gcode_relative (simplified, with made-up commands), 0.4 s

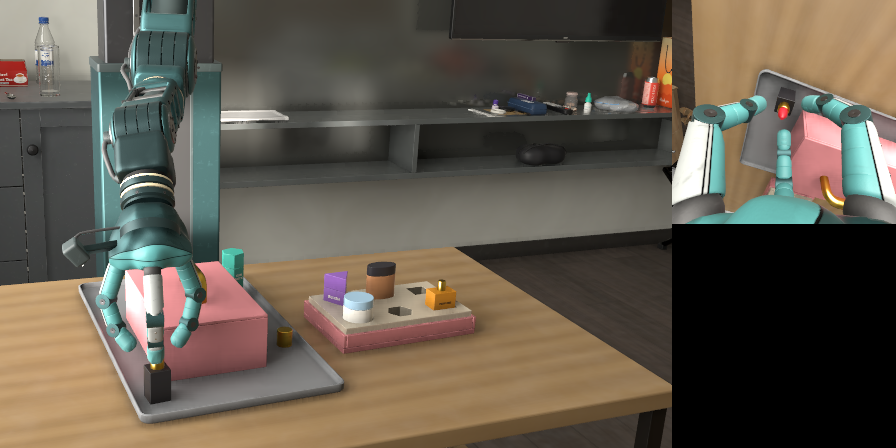R 675 -165 76, 10 1 -99, -98 15 -10, 47, tips 0 -32 152, 28 16 152, -27 16 152. Base. Camera 1623 -352 514, -88 38 -29, 38 92 5

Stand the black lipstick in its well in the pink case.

G91 G1 X0.3 Y0.9 Z-17.7 A0.0 B0.0 C0.0 S41.1
M100 (thumb) 0.0 4.1 0.0
M100 (index) -3.4 -1.1 0.1
M100 (middle) 3.1 -1.5 0.1
